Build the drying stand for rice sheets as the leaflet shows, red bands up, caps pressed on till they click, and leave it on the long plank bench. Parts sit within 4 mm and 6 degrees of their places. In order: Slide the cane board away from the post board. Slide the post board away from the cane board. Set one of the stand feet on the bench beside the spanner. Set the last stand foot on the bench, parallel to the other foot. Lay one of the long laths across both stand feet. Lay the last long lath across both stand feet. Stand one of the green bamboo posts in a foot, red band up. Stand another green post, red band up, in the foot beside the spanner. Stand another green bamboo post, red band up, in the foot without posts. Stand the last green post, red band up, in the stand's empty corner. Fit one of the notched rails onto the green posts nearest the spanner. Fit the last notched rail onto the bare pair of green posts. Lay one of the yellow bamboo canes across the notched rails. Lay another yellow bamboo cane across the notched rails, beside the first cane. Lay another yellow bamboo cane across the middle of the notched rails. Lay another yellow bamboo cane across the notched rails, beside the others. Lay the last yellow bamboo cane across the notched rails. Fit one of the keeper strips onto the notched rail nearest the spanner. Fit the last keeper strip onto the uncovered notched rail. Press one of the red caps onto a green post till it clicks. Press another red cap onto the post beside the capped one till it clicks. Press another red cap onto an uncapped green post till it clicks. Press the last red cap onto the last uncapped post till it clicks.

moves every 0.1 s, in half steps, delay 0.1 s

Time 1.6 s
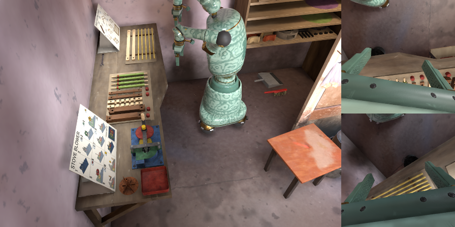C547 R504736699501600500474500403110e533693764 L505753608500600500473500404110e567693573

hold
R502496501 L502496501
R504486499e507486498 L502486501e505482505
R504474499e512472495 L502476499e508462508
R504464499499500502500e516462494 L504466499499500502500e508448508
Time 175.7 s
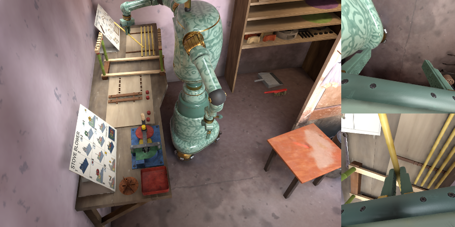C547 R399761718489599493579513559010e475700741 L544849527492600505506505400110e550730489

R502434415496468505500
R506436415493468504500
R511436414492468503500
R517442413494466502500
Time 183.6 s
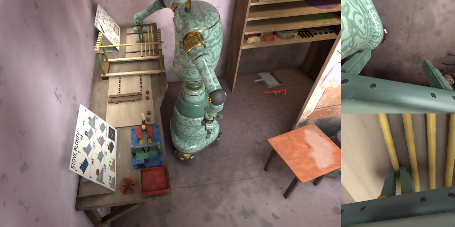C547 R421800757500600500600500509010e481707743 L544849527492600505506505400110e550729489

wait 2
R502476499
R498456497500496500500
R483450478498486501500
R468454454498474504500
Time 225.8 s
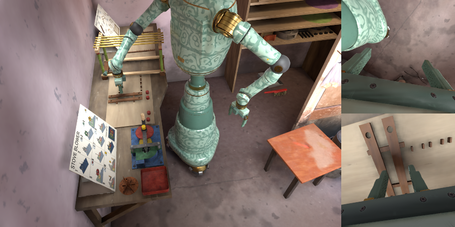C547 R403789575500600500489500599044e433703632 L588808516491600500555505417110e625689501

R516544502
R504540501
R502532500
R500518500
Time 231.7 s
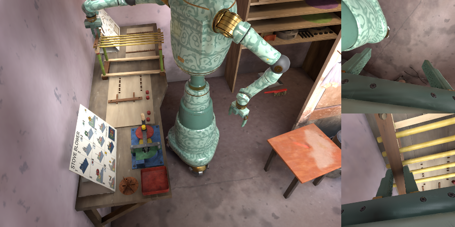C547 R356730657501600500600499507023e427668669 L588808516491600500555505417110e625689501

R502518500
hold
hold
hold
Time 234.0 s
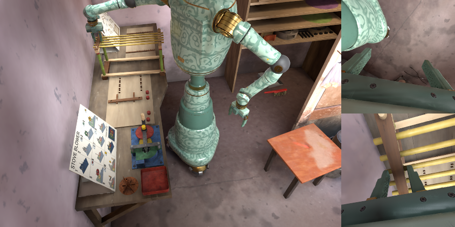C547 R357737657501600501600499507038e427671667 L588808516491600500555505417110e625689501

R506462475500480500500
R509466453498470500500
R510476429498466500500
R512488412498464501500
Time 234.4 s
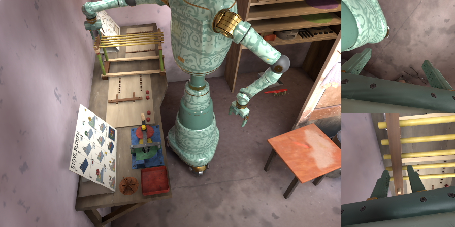C547 R358729649500600501597500525038e427668669 L588808516491600500555505417110e625689501

R515502407498464500500
R520510406498464500500
R522522406498464500500
R521532410498466500500
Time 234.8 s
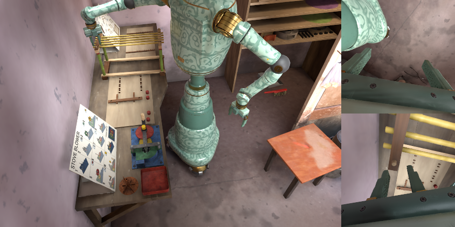C547 R362730628500600499586501551038e425671664 L588808516491600500555505417110e625689501

R522544415498464500500
R524556421500464500500
R527564428500464500500
R529566435500464502500
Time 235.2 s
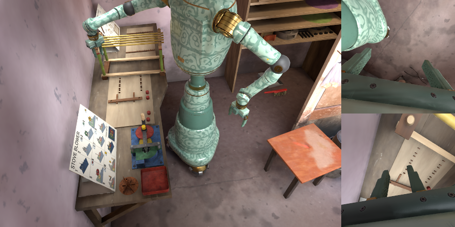C547 R367741610501600499569500572038e424679655 L588808516491600500555505417110e625689501

R533564436500464502500
R538560435500466500500e504528464
R540558433500466500500
R542554432500464502500
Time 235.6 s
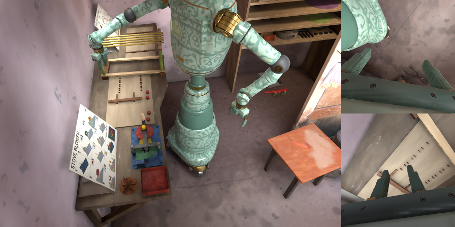C547 R375756595501600499546500589038e425686647 L588808516491600500555505417110e625689501

R547554431502464500500
R547552429502464500500
R547552429500466502500
R549554431500466502500
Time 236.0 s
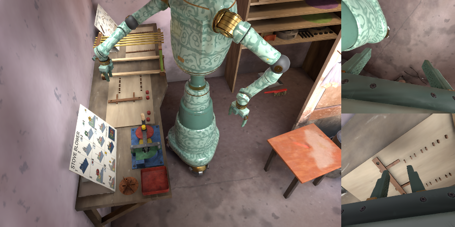C547 R385768579501600500520500598038e427694636 L588808516491600500555505417110e625689501

R546552433500466502500
R541550438500468500500
R532540452500474500500
R522528466500482502500
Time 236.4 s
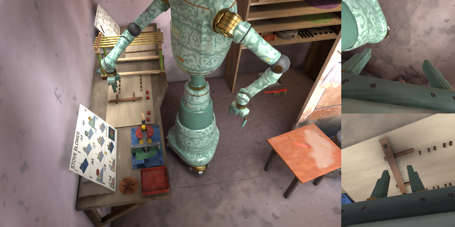C547 R395780565501600501495499600038e431700624 L588808516491600500555505417110e625689501

R510514484
R503504497
R500500500
R500500500500500500500
hold
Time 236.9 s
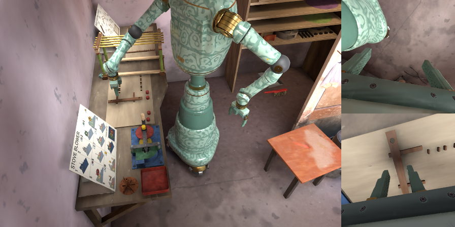C547 R397782562500600500489500599038e433701619 L588808516491600500555505417110e625689501

R502500500500500500506
R516512502
R532526503
R542536504498498500500
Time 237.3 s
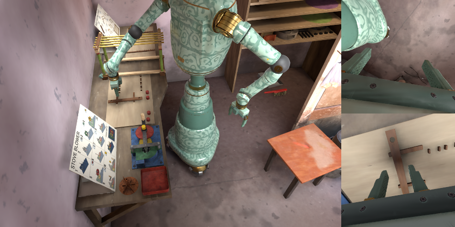C547 R398784562500600501489499599044e433702619 L588808516491600500555505417110e625689501

R544542504
R532544503
R516544502
R504538499
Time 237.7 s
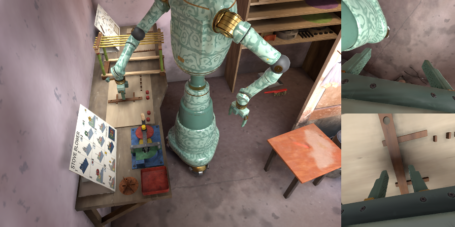C547 R407793563500600500488500599044e437706620 L588808516491600500555505417110e625689501

R500532500
R500518500
hold
hold
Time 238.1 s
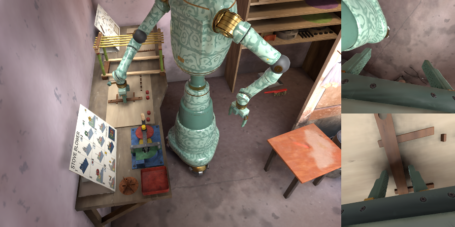C547 R407800563500600500488500599044e440708616 L588808516491600500555505417110e625689501

hold
R500500502500500500460
R500500502500500500460
R500498500500500500471
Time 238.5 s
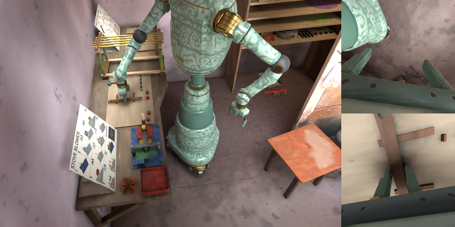C547 R407800563500600500488500599023e440708616 L588808516491600500555505417110e625689501

hold
hold
R500500500
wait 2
R500478500
R500456500
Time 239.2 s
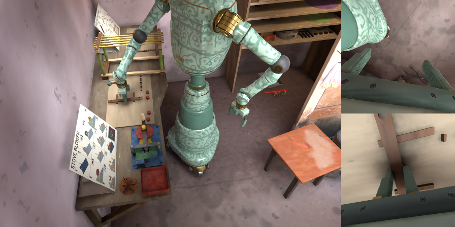C547 R407800563500600500488500599023e440708616 L588808516491600500555505417110e625689501

R501452502497492497500
R501460502494486492500
R502474500492486492500
R500486498493488494500
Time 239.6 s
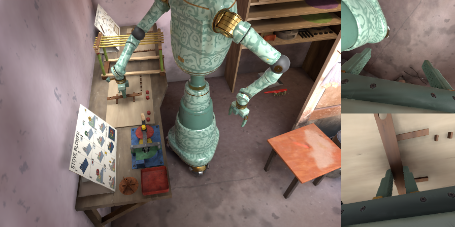C547 R407790563502600497483503598023e436706623 L588808516491600500555505417110e625689501

R500494500497492495500
hold
R500500500
hold
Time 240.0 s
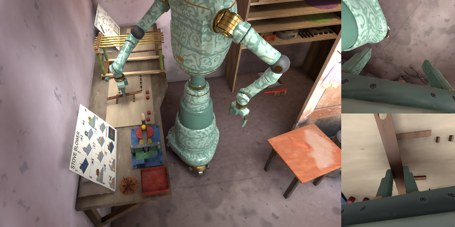C547 R407789563506600494477507597023e436705624 L588808516491600500555505417110e625689501

hold
hold
hold
R501500502
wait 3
R500496498500498500500
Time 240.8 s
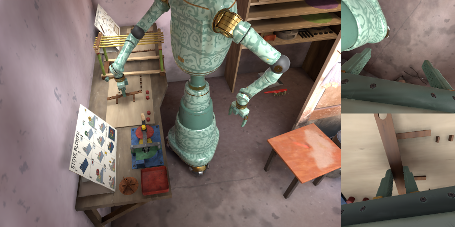C547 R407789563506600494477507597023e436705625 L588808516491600500555505417110e625689501

R496482489500492500500
R491456477500480500500e478478489
R490426463500464502500e465462484
R492396455501448502500e457448480
